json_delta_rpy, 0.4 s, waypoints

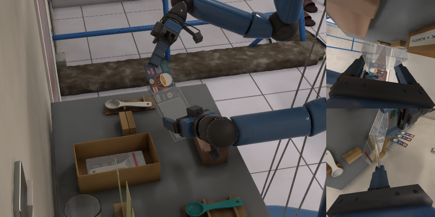R 515 -180 210, 60 62 -50, -14 70 70, 0. L 485 -25 112, 17 -90 -40, 98 19 0, 82. Base. Camera 875 1126 1025, -23 -78 -59, -96 29 -1

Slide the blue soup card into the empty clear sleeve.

{"right": {"position": {"x": -6.4, "y": 34.5, "z": -32.4}, "rotation": {"roll": -1.0, "pitch": -0.3, "yaw": 0.0}}, "left": {"position": {"x": -0.3, "y": 0.3, "z": -0.2}, "grip": 0.85}, "base": {"forward": -0.6, "left": -0.1, "turn_left": 0.0}}
